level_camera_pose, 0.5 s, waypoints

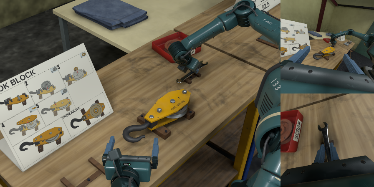R 239 954 1344, 43 77 47, 72 1 -69, 17. L -19 735 693, 13 7 99, 99 -7 -12, 110. Base. Camera 996, 0 63 78, 100 0 0
R560739586543577547572501431017 L495684423513507599599493488110 B500500500

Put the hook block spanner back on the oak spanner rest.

R560743587543577547572502431000
